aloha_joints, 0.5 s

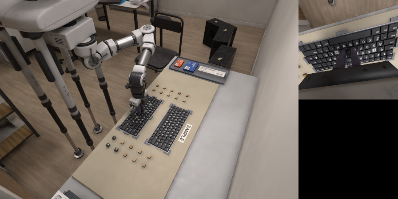R joints -59 95 96 139 91 82 106, 552 -55 33, 0 0 -100, 11 99 0, 17. Torso joints 617. Base. Camera 921 -640 807, -33 62 -71, 91 42 -5
[-1.034, 1.665, 1.678, 2.428, 1.589, 1.427, 1.858, 0.15, 0.617, 0.000, 0.000, 0.000]

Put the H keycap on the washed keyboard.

[-1.032, 1.662, 1.687, 2.427, 1.597, 1.424, 1.848, 0.20, 0.617, 0.000, 0.000, 0.000]
